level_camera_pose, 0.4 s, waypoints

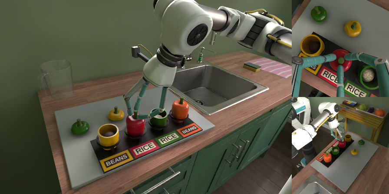R -9 328 433, -33 92 19, 83 19 52, 22, tips 0 -18 199, 15 8 199, -15 8 199. Camera 444, 3 53 85, 100 -6 0
R498582358467592519583519552022t500500500i500500500m500500500

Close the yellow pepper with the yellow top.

R494571363465591521583520552022t500501500
